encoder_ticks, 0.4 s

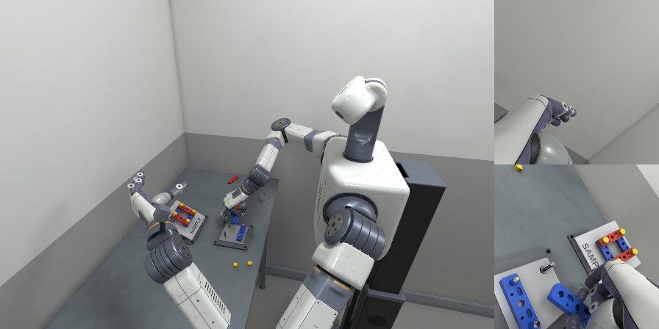R joints 82 51 -105 131 34 -65 65, 448 -133 60, 6 -12 -99, 88 47 -1, 9, tips 18 30 106, 18 63 108, 7 45 63, -11 42 56, -22 42 51. L joints 29 38 1 114 97 -44 58, 543 187 426, 3 -99 13, -99 -5 -14, 96, tips 15 12 123, 21 -106 124, 4 -106 125, -13 -107 122, -28 -104 102. Torso joints 771. Camera 204 693 784, 19 -86 -48, -97 -22 0
2976,2630,848,3541,2432,1310,2787,9,18,30,106,18,63,108,7,45,63,-11,42,56,-22,42,51,2373,2485,2064,3344,3153,1544,2704,96,15,12,123,21,-106,124,4,-106,125,-13,-107,122,-28,-104,102,771

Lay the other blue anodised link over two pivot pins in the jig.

2935,2504,896,3497,2426,1109,2986,0,18,36,103,19,54,104,7,45,62,-11,42,56,-22,42,51,2373,2486,2064,3344,3153,1544,2704,96,15,12,123,21,-106,124,4,-106,125,-13,-107,122,-28,-104,102,771
